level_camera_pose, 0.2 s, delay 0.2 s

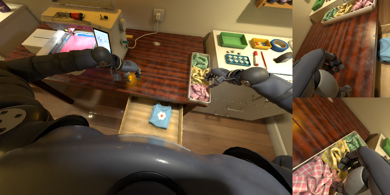R 364 495 323, 0 100 0, -11 0 99, 30, tips 15 24 125, 21 69 125, 4 69 125, -13 70 122, -27 71 109. L -75 484 344, 0 100 0, -89 0 -46, 40, tips 15 -20 124, 21 -74 125, 4 -75 125, -12 -75 122, -27 -77 109. Base. Camera 803, 0 91 42, 100 0 0
R591624331500600500489500599030t500500500i500500500m500500500r500500500l500500500 L481621336500600500411500454040t500500500i500500500m500500500r500500500l500500500 B500500500

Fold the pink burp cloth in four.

R591624329500600500481500598028t500501500i500499500r500499500
